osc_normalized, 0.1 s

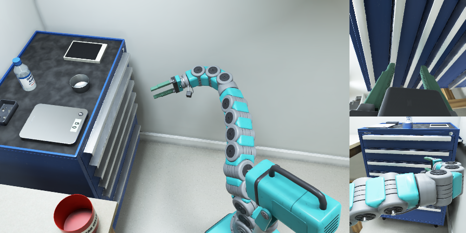R 743 53 808, 32 92 -21, -4 -21 -98, 50. Camera -169 590 1926, 51 -37 -78, -59 -81 0

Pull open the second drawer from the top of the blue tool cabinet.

[0.064, 0.052, 0.023, 0.094, -0.018, -0.010, -0.25]
